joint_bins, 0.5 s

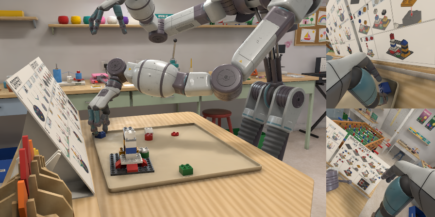R joints 66 57 -34 120 55 -94 43, 650 -300 427, 0 0 -100, 100 0 0, 119, tips 21 -14 152, 30 130 154, 6 130 155. L joints 53 1 -48 72 -7 -94 81, 778 -46 39, 0 0 -100, -77 -64 0, 21, tips 21 -29 153, 22 -87 154, 8 -54 93. Torso joints 544. Camera 1064 1140 390, -42 -88 -22, -90 43 -1

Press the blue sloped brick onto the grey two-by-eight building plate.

128 128 128 128 128 128 128 255 128 128 128 128 128 128 128 128 128 127 128 128 126 127 130 129 35 128 124 129 128 130 128 128 128 128 128
